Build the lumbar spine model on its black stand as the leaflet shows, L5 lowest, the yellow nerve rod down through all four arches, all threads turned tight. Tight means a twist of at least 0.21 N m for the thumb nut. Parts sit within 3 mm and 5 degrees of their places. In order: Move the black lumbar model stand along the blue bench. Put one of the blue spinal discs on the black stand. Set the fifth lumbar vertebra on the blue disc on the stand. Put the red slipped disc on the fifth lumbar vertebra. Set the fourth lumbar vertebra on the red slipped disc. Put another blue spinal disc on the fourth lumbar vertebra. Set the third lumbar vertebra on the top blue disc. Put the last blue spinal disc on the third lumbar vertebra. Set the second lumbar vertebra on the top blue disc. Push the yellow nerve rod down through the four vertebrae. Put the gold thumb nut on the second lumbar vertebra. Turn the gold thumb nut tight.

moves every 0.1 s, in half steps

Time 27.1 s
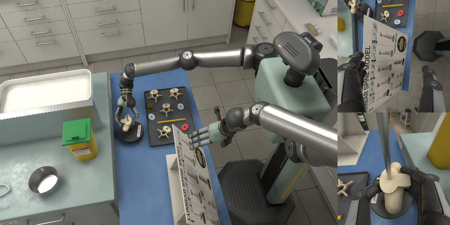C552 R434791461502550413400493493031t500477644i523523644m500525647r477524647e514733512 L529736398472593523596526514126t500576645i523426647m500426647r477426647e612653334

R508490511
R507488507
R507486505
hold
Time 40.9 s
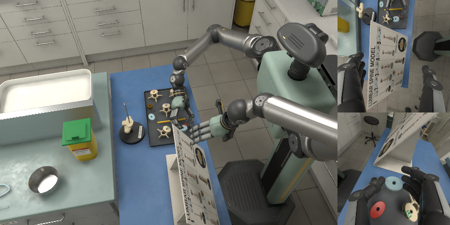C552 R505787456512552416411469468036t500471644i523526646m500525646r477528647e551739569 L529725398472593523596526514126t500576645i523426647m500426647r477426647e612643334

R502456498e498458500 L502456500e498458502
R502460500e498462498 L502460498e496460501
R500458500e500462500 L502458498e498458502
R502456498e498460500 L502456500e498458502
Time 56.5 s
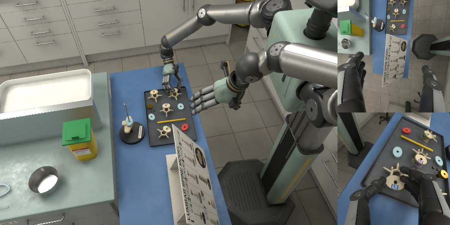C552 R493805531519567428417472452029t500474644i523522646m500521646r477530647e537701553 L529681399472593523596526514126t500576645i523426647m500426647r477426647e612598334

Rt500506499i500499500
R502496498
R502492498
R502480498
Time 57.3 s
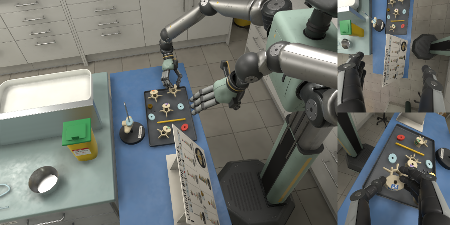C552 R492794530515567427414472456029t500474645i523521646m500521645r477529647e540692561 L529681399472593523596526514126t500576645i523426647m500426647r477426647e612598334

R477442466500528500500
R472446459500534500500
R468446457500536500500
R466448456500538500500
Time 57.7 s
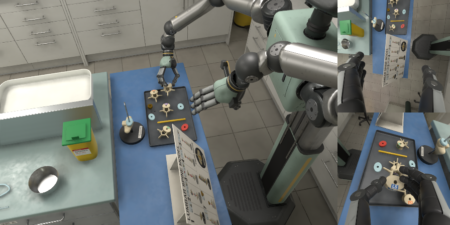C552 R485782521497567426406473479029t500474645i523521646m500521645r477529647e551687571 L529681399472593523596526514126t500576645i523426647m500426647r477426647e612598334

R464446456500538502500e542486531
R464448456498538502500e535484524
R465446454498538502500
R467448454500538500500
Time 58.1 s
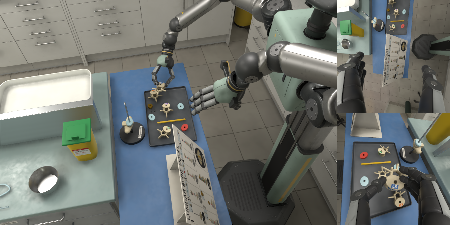C552 R476771512476567430404472506029t500474645i523521646m500521645r477529647e559684577 L529681399472593523596526514126t500576645i523426647m500426647r477426647e612598334

R467446454500538500500
R465448454500538502500
R465450454500538502500
R467454454500538500500
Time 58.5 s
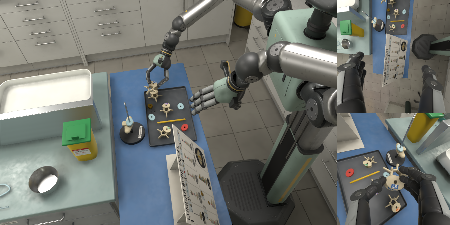C552 R468761503457567439410472533029t500474645i523521646m500521645r477529647e562683579 L529681399472593523596526514126t500576645i523426647m500426647r477426647e612598334

R465454454500538500500
R465456454500536502500
R465456454500536502500
R465456454500538502500
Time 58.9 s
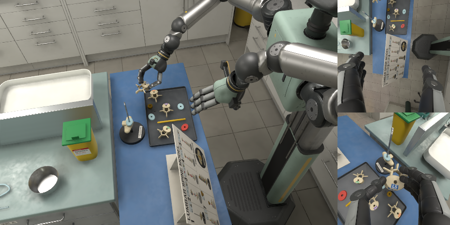C552 R459751493442567453423472557029t500474645i523521646m500521645r477529647e557683576 L529681399472593523596526514126t500576645i523426647m500426647r477426647e612598334

R466458456500536500500
R464458456500536500500e443498461
R465456454502536500500e438504454
R469460455502532500500e448544445
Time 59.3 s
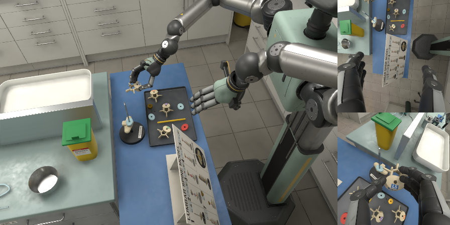C552 R450742484432567471441473576029t500474645i523521646m500521645r477529647e546684568 L529681399472593523596526514126t500576645i523426647m500426647r477426647e612598334

R476468462502526500500e466582446
R484480475502522500500e480596444
R483480479500520500500e482594432
R474480470500522500500e474590411
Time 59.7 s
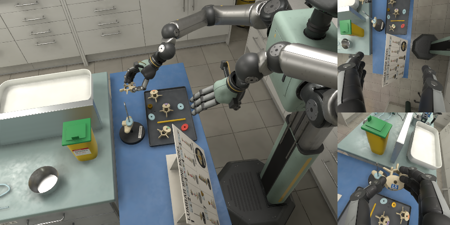C552 R445738479428567482454473584029t500474645i523521646m500521645r477529647e540703556 L529681398472593523596526514126t500576645i523426647m500426647r477426647e612598334

R461482453502528502500e462580383
R450488435502530500500e457564366
R445494428502528500500e464540373
R453500438502524500500e473522401
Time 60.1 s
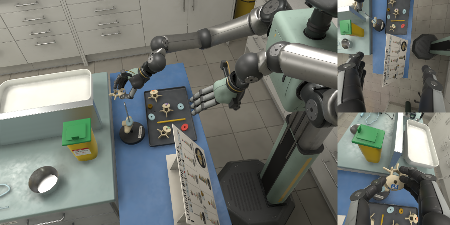C552 R434736466426567498472473592029t500474645i523521646m500521645r477529647e532717529 L529681398472593523596526514126t500576645i523426647m500426647r477426647e612598334

R468500457502518502500e484508437
R483496477500510502500e489500468
Re493496491
hold
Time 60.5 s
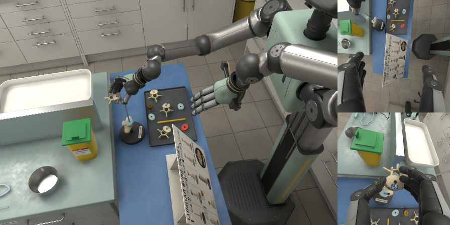C552 R430737462426567503479473594029t500474645i523521646m500521645r477529647e530718520 L529681398472593523596526514126t500576645i523426647m500426647r477426647e612598334

hold
R500498500502500502500
hold
hold
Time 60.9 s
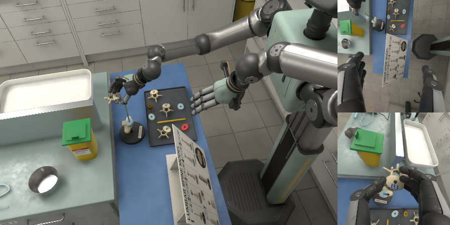C552 R430737462425567503479472594029t500474645i523521646m500521645r477529647e530718520 L529681398472593523596526514126t500576645i523426647m500426647r477426647e612598334

hold
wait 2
R504498503
R504498503
hold
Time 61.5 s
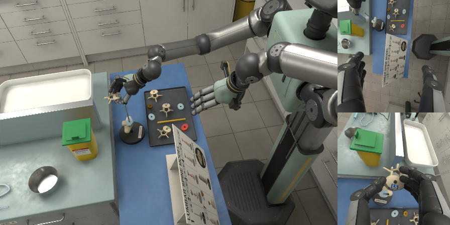C552 R430737462425567503479472594029t500474645i523521646m500521645r477529647e530718521 L529681398472593523596526514126t500576645i523426647m500426647r477426647e612598334

hold
R510498500
R516500499500500502500e510514502
R525502496501498504500e517522507
R533506495503498505500e520522511
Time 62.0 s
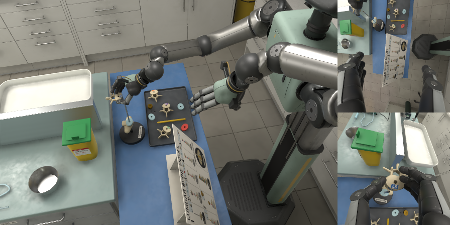C552 R433737461425566503479471593029t500474645i523521646m500521645r477529647e532721521 L529681398472593523596526514126t500576645i523426647m500426647r477426647e612598334

R531508497503500505500e516514515
R523510496501500504500e510506516
R512514498e506502515
R506520501e506502513
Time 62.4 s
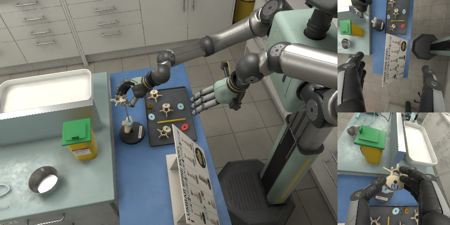C552 R437740460423563504479469593029t500474645i523521646m500521645r477529647e535723524 L529681398472593523596526514126t500576645i523426647m500426647r477426647e612598334

R504528503e506502513
R504538501e506504513
R504550501e506502515
R502560502e503496517
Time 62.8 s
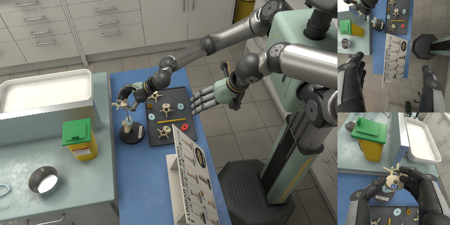C552 R437748460423564504479470593029t500474645i523521646m500521645r477529647e537724527 L529681398472593523596526514126t500576645i523426647m500426647r477426647e612598334

R502564502
R504564503
R504564501
R504564501
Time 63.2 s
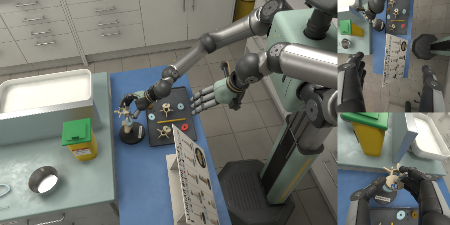C552 R437763460423563504479470593029t500474645i523521646m500521645r477529647e537723529 L529681398472593523596526514126t500576645i523426647m500426647r477426647e612598334

R504562501
R504556501e495496495
R504544501
R502532502
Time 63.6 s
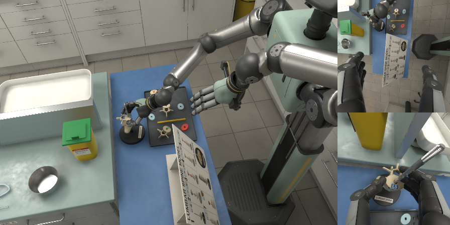C552 R437775460423563504479469593029t500474645i523521646m500521645r477529647e537723529 L529681398472593523596526514126t500576645i523426647m500426647r477426647e612598334

R502518500
R504510501
hold
Rt500504499r500493499
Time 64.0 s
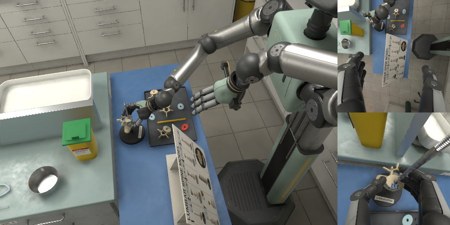C552 R437778460423563503479470593029t500474645i523521646m500521645r477529647e537723528 L529681398472593523596526514126t500576645i523426647m500426647r477426647e612598334

Rt500501500r500498500
Rt500499500r500501500
Ri500501500m500501500
Rt500499500i500502500m500502500
Rt500499500r500501500
Rt500496500i500504500m500504500r500503500
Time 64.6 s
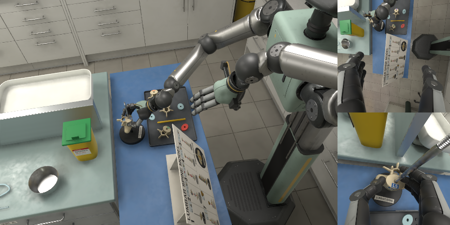C552 R437778460423563503479470593032t500473645i523522646m500522645r477531647e537723528 L529681398472593523596526514126t500576645i523426647m500426647r477426647e612598334

Rt500492500i500509501m500509501r500506500
Rt500492500i500510501m500510501
Rt500495500i500508500m500508501r500503499
Rr500500499
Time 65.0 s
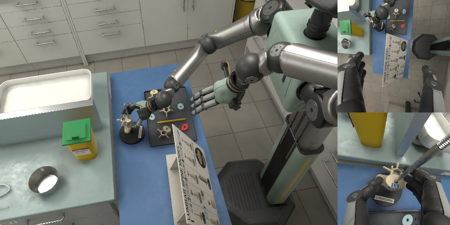C552 R437778460423564503479470593048t500466645i523532647m500531646r477536647e537723528 L529681398472593523596526514126t500576645i523426647m500426647r477426647e612598334

Ri500502500r500498500
Rr500498500
Rm500501500
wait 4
R500498500
hold
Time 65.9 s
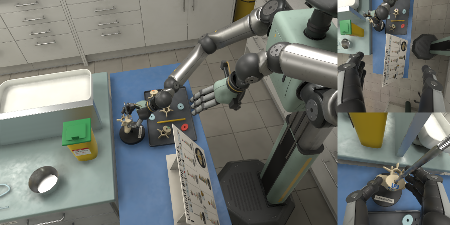C552 R437778460423563503479470593050t500465645i523534647m500533647r477534647e537723528 L529681398472593523596526514126t500576645i523426647m500426647r477426647e612598334

hold
hold
R510490500
R520480501
R540472502
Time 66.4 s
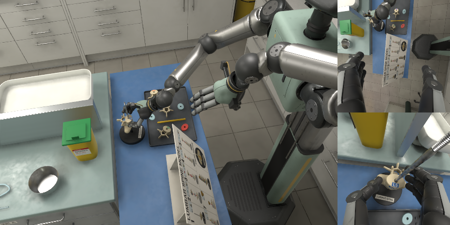C552 R439776460423563503479470593050t500465645i523534647m500533647r477534647e538723529 L529681398472593523596526514126t500576645i523426647m500426647r477426647e612598334

R562466502e526514528
R581466503e531514535
R592470507502504500500t500501500i500499500m500499500r500498500
R596484509500510500500
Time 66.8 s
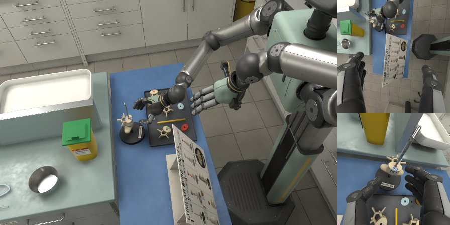C552 R455770461423563504480469593050t500465645i523534647m500533647r477534647e543725537 L529681398472593523596526514126t500576645i523426647m500426647r477426647e612598334

R598502509500516500500
R595518513500522500500
R593530515500526498500
R591536516498528498500e471478481
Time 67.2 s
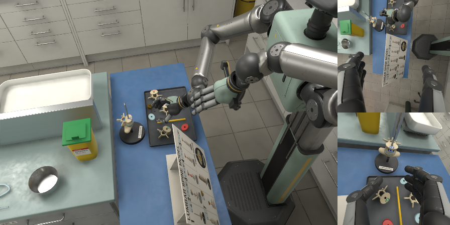C552 R476773463425564515494470595049t500466645i523533647m500533647r477533647e541720541 L529681398472593523596526514126t500576645i523426647m500426647r477426647e612598334

R591542516498530498500e467480468
R589550516498530498500e472492459
R585554515500530498500e481506454
R573558514500528500500e491518454
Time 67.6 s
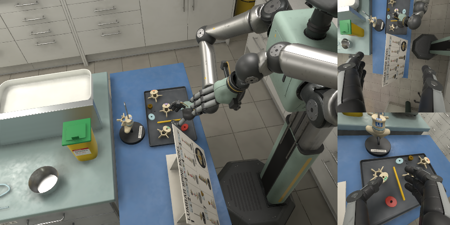C552 R495784467431566529514472595049t500466645i523533647m500533647r477533647e535717533 L529681398472593523596526514126t500576645i523426647m500426647r477426647e612598334

R559560511500522500500e500524460
R543560509500516498500e506528464
R527552506500510500500e508526473
R517540505498506500500e509520481
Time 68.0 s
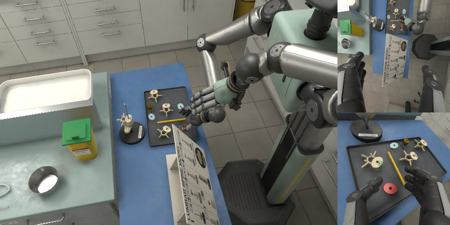C552 R504797469435566538526472593049t500466645i523533647m500533647r477533647e535722526 L529681398472593523596526514126t500576645i523426647m500426647r477426647e612598334

R512524504
R506512501
hold
hold
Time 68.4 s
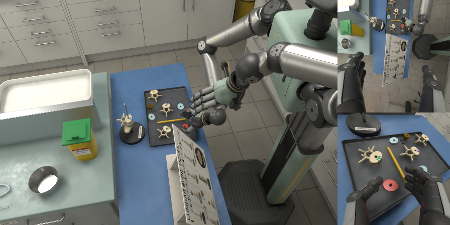C552 R506800469436567538526473593049t500466645i523533647m500533647r477533647e536724524 L529681398472593523596526514126t500576645i523426647m500426647r477426647e612598334

hold
R502506502
R502514500
R502522500
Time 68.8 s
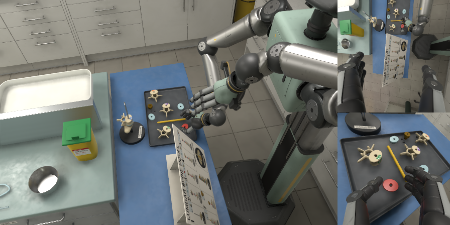C552 R505802469436567538526473592049t500466645i523533647m500533647r477533647e536725524 L529681398472593523596526514126t500576645i523426647m500426647r477426647e612598334

R502530498500498500500e509516483
R502532500e509516481
R504526501
R504518501
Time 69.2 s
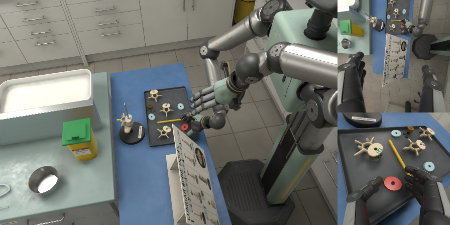C552 R506809469435566538526473593048t500467645i523533647m500533647r477533647e538728521 L529681398472593523596526514126t500576645i523426647m500426647r477426647e612598334

R502508500
Rt500502500i500496500m500497500r500496500
Rt500504501i500493500m500495500r500495500
R503506505i500495500m500495500r500495500
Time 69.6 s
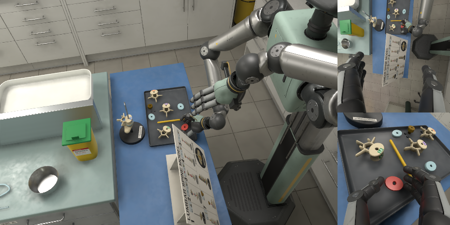C552 R505809468435566537526474593042t500470645i523529647m500529647r477529647e539728521 L529681398472593523596526514126t500576645i523426647m500426647r477426647e612598334

Rt500504501i500495500m500495500r500495500
Rt500504500i500495500m500495500r500495500
Rt500501500i500499500m500499500r500499500
Rt500502499r500498499
hold
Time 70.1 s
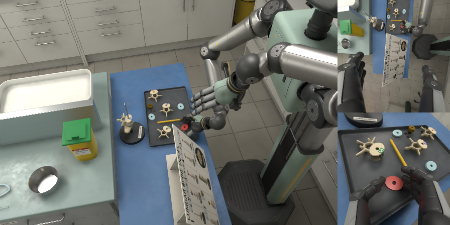C552 R505809468435567537526474593036t500472645i523526647m500526647r477528647e539728520 L529681398472593523596526514126t500576645i523426647m500426647r477426647e612598334

Rt500503500i500499500m500499500r500496500
Rr500496500
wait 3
R501500506
R501492506
R501474504
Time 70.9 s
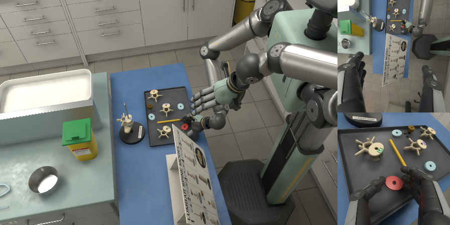C552 R506809469435567537526473593035t500472645i523524647m500525647r477528647e539728521 L529681398472593523596526514126t500576645i523426647m500426647r477426647e612598334

R498454502
R488436500500496500500e470462509
R474424500502492500500t500503499i500498499m500499499r500498499
R456420497502490500500m500499500
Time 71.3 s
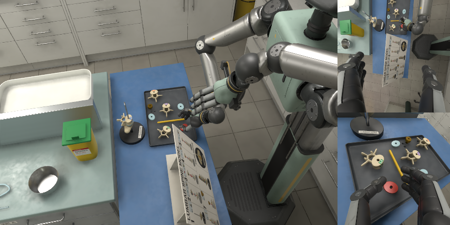C552 R502796468434566535523473593032t500475645i523524647m500525646r477525647e533720523 L529681398472593523596526514126t500576645i523426647m500426647r477426647e612598334

R442418495500488500500t500499500i500499500m500501500
R434420496500486500500t500502500m500499500r500499500
R432418495500486500500m500499500
R434420496500486500500m500499500
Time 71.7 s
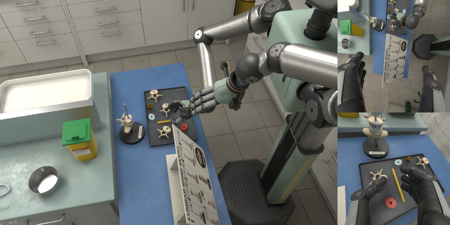C552 R488778467431567529513472595030t500476644i523523646m500524646r477523646e532715531 L529681398472593523596526514126t500576645i523426647m500426647r477426647e612598334

R432420493500484500500i500499500m500499500r500499500
R433422491500482502500t500499500i500499500m500501500r500501500
R430424493500482502500m500499500r500500501
R446442495500488502500
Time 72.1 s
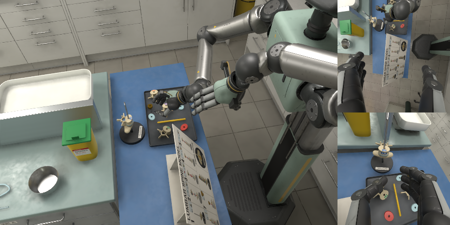C552 R473761465428567520501472596029t500477644i523522646m500524646r477523646e537719536 L529681398472593523596526514126t500576645i523426647m500426647r477426647e612598334

R476474500r500499500
R496494499500498502500
hold
hold
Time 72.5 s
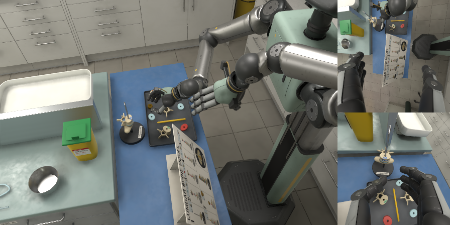C552 R469758465428567518499472596029t500476644i523522646m500523646r477522646e539721535 L529681398472593523596526514126t500576645i523426647m500426647r477426647e612598334

R516506503500502500500t500498500i500502500m500502500r500502500
R534518503500504502500t500494500i500506500m500505500r500505500
R558534505502508502500t500491500i500509500m500508500r500509500
R574546508502512502500t500491500i500508500m500508500r500508500
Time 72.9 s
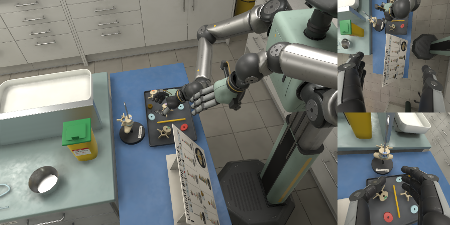C552 R476762466428566521502472596037t500472644i523527647m500527646r477527646e535716537 L529681398472593523596526514126t500576645i523426647m500426647r477426647e612598334

R582556509502512502500
R584564509502512502500
R577572510502514502500
R572578507502514502500
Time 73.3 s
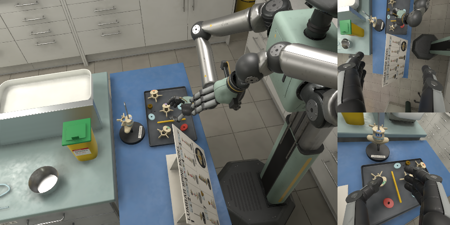C552 R493777468428564528512471595048t500466644i523532647m500532646r477532647e528709531 L529681398472593523596526514126t500576645i523426647m500426647r477426647e612598334

R560580505502510502500
R548578506500508502500
R536572506500506500500
R524560502
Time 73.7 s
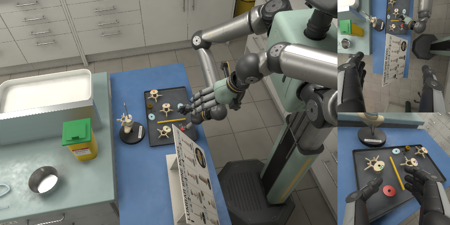C552 R503794469429562533519471594049t500466644i523532647m500532646r477532647e529716523 L529681398472593523596526514126t500576645i523426647m500426647r477426647e612598334

R516544501500502500500
R510530504
R504514501
hold
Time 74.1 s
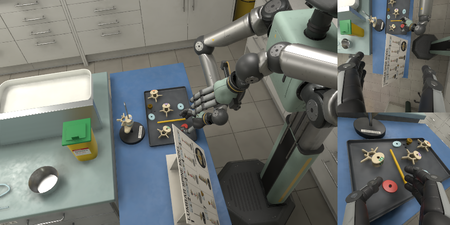C552 R505801469429562534520471594049t500466644i523532647m500532646r477532647e532720520 L529681398472593523596526514126t500576645i523426647m500426647r477426647e612598334

R502498500
hold
hold
R502504500
R504512501
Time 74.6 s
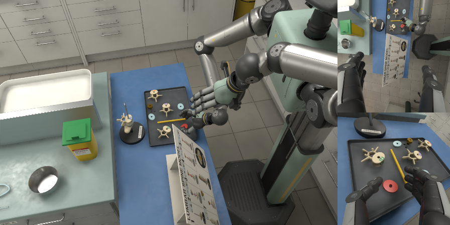C552 R505801469430562534519471594049t500466644i523532647m500532646r477532647e532720520 L529681398472593523596526514126t500576645i523426647m500426647r477426647e612598334

R504522501
R504530501500498500500
R504530501
R502526502
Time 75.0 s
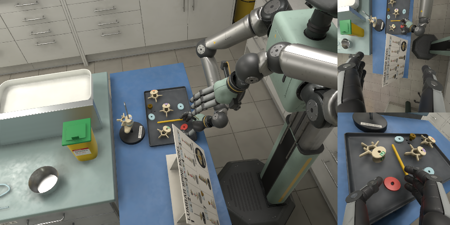C552 R505807468429562534519470594049t500466644i523532647m500532646r477532647e534724519 L529681398472593523596526514126t500576645i523426647m500426647r477426647e612598334

R502516502e509514491
R504508503
R504508503t500502501i500497500m500497500r500497500
Rt500503501i500495500m500494500r500495500
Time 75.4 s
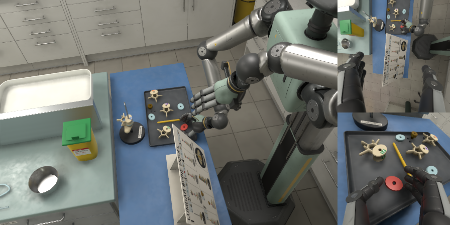C552 R505809468429562533519472594046t500468644i523532647m500532646r477532647e535725518 L529681398472593523596526514126t500576645i523426647m500426647r477426647e612598334

Rt500503501
Rt500503501i500495500m500496500r500495500
Rt500503501i500495500m500496500r500495500
Rt500499501i500495500m500496500r500499500
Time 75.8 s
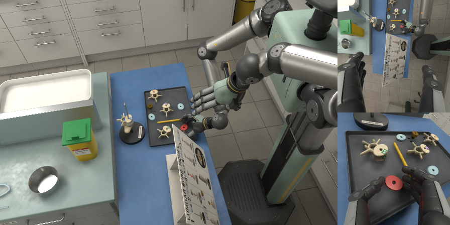C552 R505809467429562533519472594036t500472644i523526647m500526646r477527647e535725518 L529681398472593523596526514126t500576645i523426647m500426647r477426647e612598334

Rt500500501i500501500m500501500
hold
Rt500502500i500501500m500501500r500497499
hold
hold
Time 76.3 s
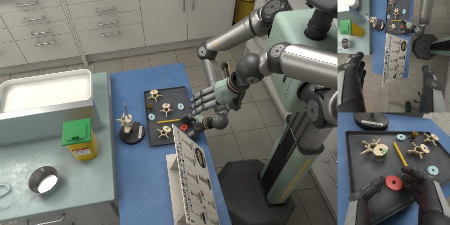C552 R505809467429562532519472594036t500472645i523525647m500526646r477527647e535725518 L529681398472593523596526514126t500576645i523426647m500426647r477426647e612598334

R503500509r500498500
R503494509
R501476506
R498454502
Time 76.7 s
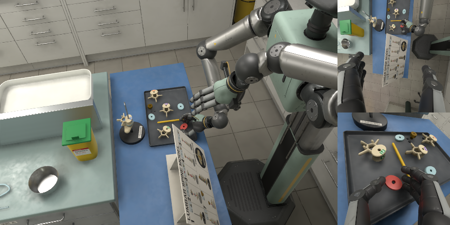C552 R505807469429562533519471594035t500473645i523525647m500526646r477526647e534724518 L529681398472593523596526514126t500576645i523426647m500426647r477426647e612598334

R486434498500496500500m500499500
R474426498500492500500i500499500r500499500
R456420499500490500500t500503500i500497500m500498500r500497500
R444420497502486500500t500501500i500499500m500500501r500499500
